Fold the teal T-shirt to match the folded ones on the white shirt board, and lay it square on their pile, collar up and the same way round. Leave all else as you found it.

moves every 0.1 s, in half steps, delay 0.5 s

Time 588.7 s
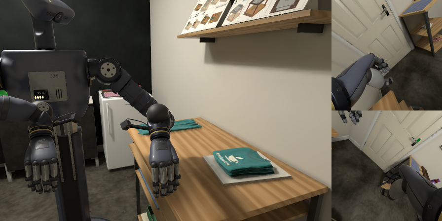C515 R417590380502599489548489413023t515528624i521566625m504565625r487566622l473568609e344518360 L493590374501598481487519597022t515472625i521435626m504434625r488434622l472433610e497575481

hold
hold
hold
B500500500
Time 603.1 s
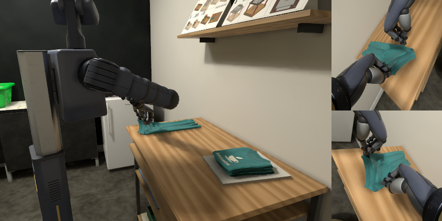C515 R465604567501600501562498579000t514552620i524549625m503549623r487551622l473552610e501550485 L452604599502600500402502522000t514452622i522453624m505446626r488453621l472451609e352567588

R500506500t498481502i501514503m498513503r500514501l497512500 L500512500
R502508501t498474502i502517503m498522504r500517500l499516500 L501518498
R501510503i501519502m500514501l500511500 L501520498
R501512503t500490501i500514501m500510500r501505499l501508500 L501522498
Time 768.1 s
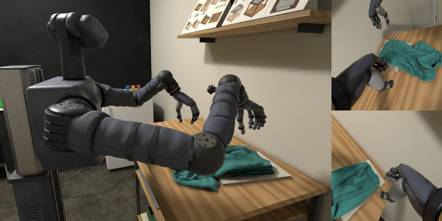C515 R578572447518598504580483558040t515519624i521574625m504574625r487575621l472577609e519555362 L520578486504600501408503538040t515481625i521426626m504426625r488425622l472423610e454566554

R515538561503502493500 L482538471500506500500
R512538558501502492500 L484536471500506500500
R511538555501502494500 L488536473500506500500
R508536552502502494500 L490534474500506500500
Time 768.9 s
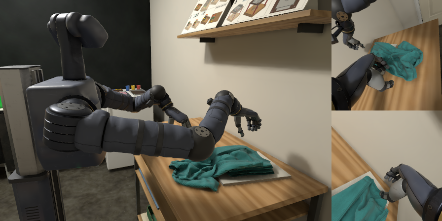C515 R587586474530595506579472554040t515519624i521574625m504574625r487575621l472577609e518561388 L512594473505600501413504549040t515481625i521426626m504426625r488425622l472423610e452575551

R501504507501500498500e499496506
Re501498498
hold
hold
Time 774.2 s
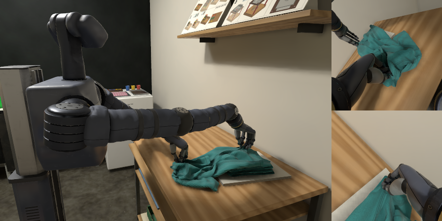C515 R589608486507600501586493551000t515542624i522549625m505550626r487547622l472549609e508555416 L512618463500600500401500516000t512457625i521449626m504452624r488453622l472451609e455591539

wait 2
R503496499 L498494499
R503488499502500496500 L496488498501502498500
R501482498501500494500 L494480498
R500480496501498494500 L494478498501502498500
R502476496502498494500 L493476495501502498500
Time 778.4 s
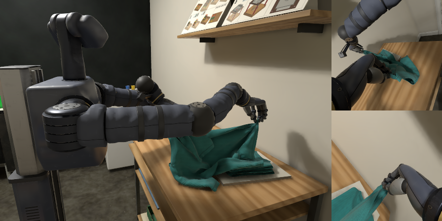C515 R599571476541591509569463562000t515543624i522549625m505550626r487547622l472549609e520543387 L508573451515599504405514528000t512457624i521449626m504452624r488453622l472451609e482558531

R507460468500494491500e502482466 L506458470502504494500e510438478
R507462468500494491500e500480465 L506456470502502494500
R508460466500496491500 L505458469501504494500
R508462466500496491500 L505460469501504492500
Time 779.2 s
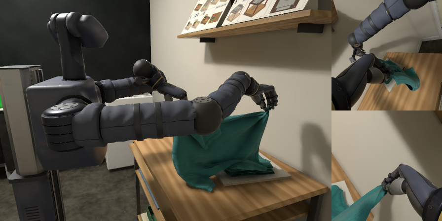C515 R602554463552585511559454566000t515543624i522549625m505550626r487547621l472549609e521537373 L511555439523597505408520533000t512457624i521449626m504452624r488453622l472451609e489533521

R506454470497496492500 L504458471503506493500
R508456471496494494500 L506460472503506493500e494460478
R509460469498494495500 L506464472501504492500e489452480
R509460469499496493500 L504466471501504492500e490458478
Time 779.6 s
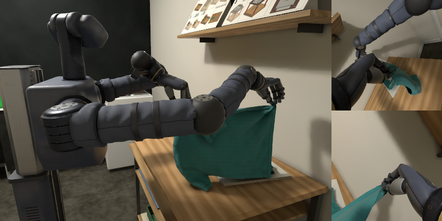C515 R605546456557581513554452569000t515543624i522549625m505550626r487547622l472549609e520534368 L513546432529595507410525536000t512457624i521449626m504452624r488453622l472451609e489523516

R506462470499496493500 L504470471503504493500
R506470470498496495500 L505474469503504493500
R509476469498496495500 L506480470502504494500
R509480469498496495500 L506484470502504494500
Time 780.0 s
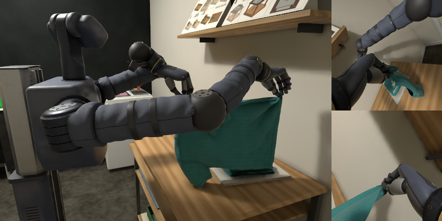C515 R606536450560579513549451572000t515543624i522549625m505550626r487547622l472549609e519531364 L514537426534594508413528540000t512457624i521449626m504452624r488453622l472451609e488514511

R507486468498496495500 L506488472502504494500
R505490467498498495500 L504492471502504494500
R505496467500498496500 L505492469502504494500
R507496468500498496500 L505492469502504494500
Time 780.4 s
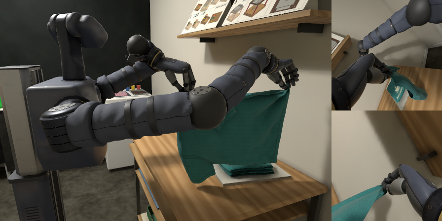C515 R608528442564576514544449574000t515543624i522549625m505550626r487547622l472549609e518529360 L515531419540591509416532543000t512457624i521449626m504452624r488453622l472451609e488509505

R507498468500498496500 L504494471502504494500
R507496468500498496500e494498478 L505496474502504494500
R506498470499498497500 L505496474502504494500t508460477
R506498470499498497500 L505498474
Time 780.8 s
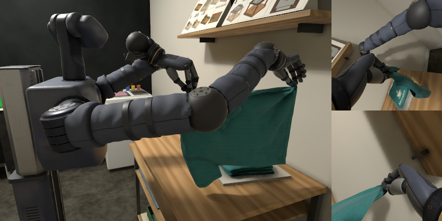C515 R610526436566574514541449575000t515543624i522549625m505550626r487547622l472549609e518530355 L517529414543590510418534546000t512457624i521449626m504452624r488453622l472451609e488507499

R505500474499498497500 L504498476502502496500e495486481
R504500476 L504498480502502496500e491478485
R502498486 L501498487501502498500e494486493
R500498496
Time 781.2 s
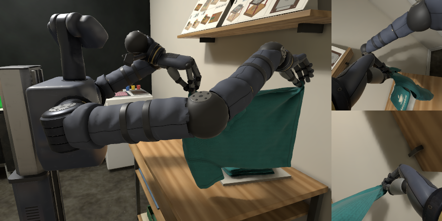C515 R611525429568572515538448576000t515543624i522549625m505550626r487547621l472549609e516530351 L518528408547588511421536549000t512457624i521449626m504452624r488453622l472451609e488506494

hold
hold
hold
hold
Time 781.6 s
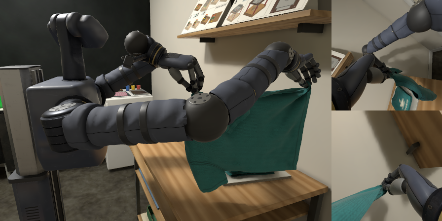C515 R612525424569571516537447577000t515543624i522549625m505550626r487547621l472549609e516531348 L519527403549587511422537551000t512456624i521449626m504452624r488453622l472451609e487503490

L497500501
L497500501
hold
L498498499
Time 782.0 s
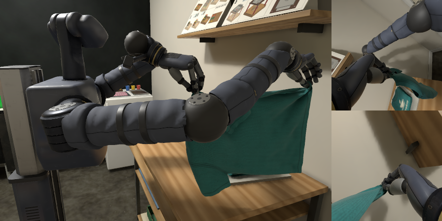C515 R612525424568571516537448577000t515543624i522549625m505550626r487547621l472549609e516531348 L519527403549587511422537551000t512456624i521449626m504452624r488453622l472451609e487503490

hold
hold
hold
hold
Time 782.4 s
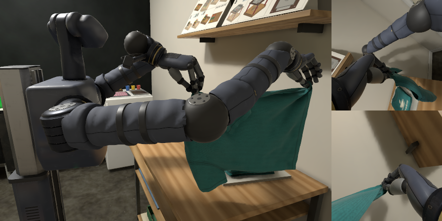C515 R612525424569571516537448577000t515543624i522549625m505550626r487547621l472549609e516531348 L519528403549587511422537551000t512456624i521449626m504452624r488453622l472451609e487503490

hold
hold
hold
hold
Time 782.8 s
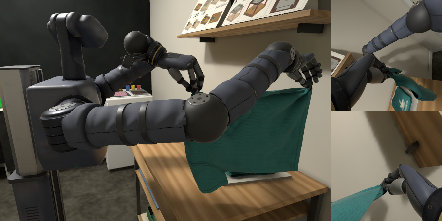C515 R612525424569571516537448577000t515543624i522549625m505550626r487547621l472549609e516531348 L519527403549587511422537551000t512456624i521449626m504452624r488453622l472451609e487503490

hold
hold
hold
hold
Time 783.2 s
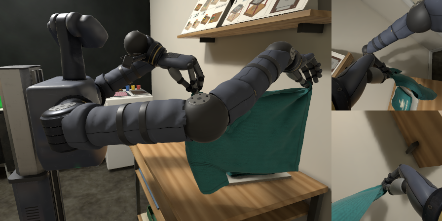C515 R612525424569571516537448577000t515543624i522549625m505550626r487547622l472549609e516531348 L519527403549587511422537551000t512456624i521449626m504452624r488453622l472451609e487503490

hold
hold
hold
hold
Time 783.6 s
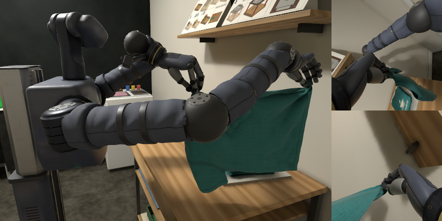C515 R612525424569571516537448577000t515543624i522549625m505550626r487547621l472549609e516531348 L519527403549587511422537551000t512456624i521449626m504452624r488453622l472451609e487503490

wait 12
R503502488 L500502489e492486492
R505506478 L503504477e484472482
R506508470 L505506469500502500500e482468477
R506508470 L503508468e482472477
R509510475 L503510473e486478477
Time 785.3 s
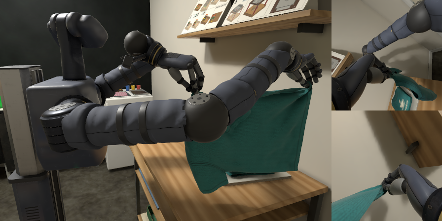C515 R612525424569571516537448577000t515543624i522549625m505550626r487547621l472549609e516531348 L519527403549587511422537551000t512456624i521449626m504452624r488453622l472451609e487503490

R507512479 L502512479500500500500e490486478
R505512483 L503514484e496496483
R504516486 L501516487500502500500
R502518494 L501518494
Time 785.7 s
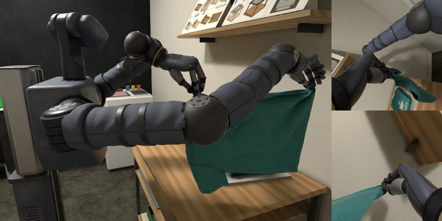C515 R614526419569571516537448577000t515543624i522549625m505550626r487547621l472549609e515532345 L520529398549587511423537552000t512456624i521449626m504452624r488453622l472451609e484497486

R500522500 L498524499501502503500
R500524504499502502500 L498528504500500504500
R499528506500502504500 L498532504
R501528507 L499532506498500504500
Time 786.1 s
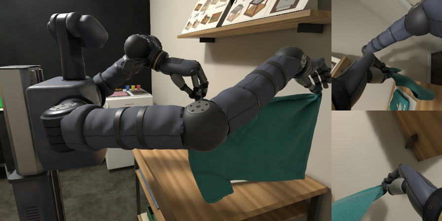C515 R615529414569571516537447577000t515543624i522549625m505550626r487547621l472549609e514534343 L521531393549587511423537552000t512456624i521449626m504452624r488453622l472451609e483496482

R501528507500500504500 L499532508498500504500
R500526511500502504500 L498530510498498504500
R497526516500502504500 L496528514498498504500
R496524520501502503500 L494524519498498504500
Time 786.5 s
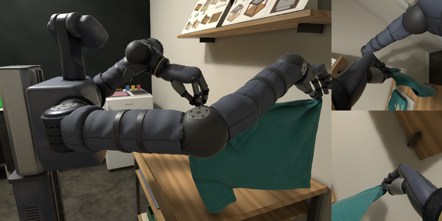C515 R615534414568572515538448576000t515543624i522549625m505550626r487547621l472549609e514537343 L520537393547588511422535552000t512456624i521449626m504452624r488453622l472451609e485498482

R494522524500502504500 L494524524498498506500e504504521
R494520528 L494524528498498506500
R493520532500502504500 L493524532498498506500
R492522534 L492522534498498504500
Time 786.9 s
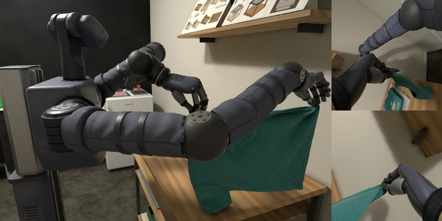C515 R615540416566574515541449576000t515543624i522549625m505550626r487547621l472549609e515539343 L520544395545589510421534552000t512456624i521449626m504452624r488453622l472451609e487501484

R494522534500502504500 L491522535498498504500
R494522534500502504500 L491524535498498506500
R494522534500502504500 L493526536498498506500
R492522534500502504500 L493526532498498506500
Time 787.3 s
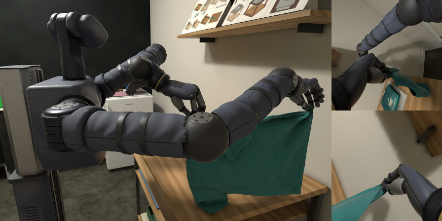C515 R614545421564576514543450575000t515543624i522549625m505550626r487547621l472549609e516540346 L519549400542590509419532550000t512456624i521449626m504452624r488453622l472451609e488503489

R493524532502502505500e505500518 L494526530498496506500
R494524530 L494528530498496506500
R494524528501502503500 L492530529498496506500
R494528528500502504500 L494530528498496506500e498510525
